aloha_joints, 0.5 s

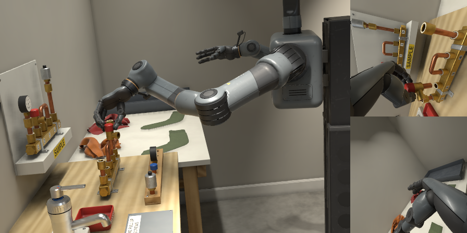R joints -42 42 51 134 -99 32 -112, 432 -387 324, 77 60 -21, 62 -79 5, 96, tips 17 -13 122, 29 106 123, 6 107 125, -18 107 121. L joints 53 53 -48 99 18 -98 31, 659 316 206, -3 68 -73, -100 -6 -1, 23, tips 17 -28 123, 25 -67 125, 6 -67 125, -14 -61 121. Torso joints 661. Base. Camera 111 1616 579, 23 -94 -25, -97 -21 -10
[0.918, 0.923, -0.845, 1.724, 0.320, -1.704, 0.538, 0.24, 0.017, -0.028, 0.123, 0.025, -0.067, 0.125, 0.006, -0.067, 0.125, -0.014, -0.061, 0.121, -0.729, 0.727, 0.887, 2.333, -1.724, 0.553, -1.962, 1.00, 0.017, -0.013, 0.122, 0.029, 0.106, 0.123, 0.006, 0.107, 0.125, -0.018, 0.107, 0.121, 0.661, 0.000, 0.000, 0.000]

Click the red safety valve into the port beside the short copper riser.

[1.035, 0.737, -0.905, 1.285, 0.289, -1.846, 0.725, 0.09, 0.019, -0.045, 0.118, 0.024, -0.057, 0.121, 0.006, -0.059, 0.122, -0.014, -0.061, 0.121, -0.731, 0.725, 0.889, 2.334, -1.719, 0.553, -1.966, 1.00, 0.017, -0.013, 0.122, 0.029, 0.106, 0.124, 0.006, 0.107, 0.125, -0.018, 0.107, 0.121, 0.661, 0.000, 0.000, 0.000]
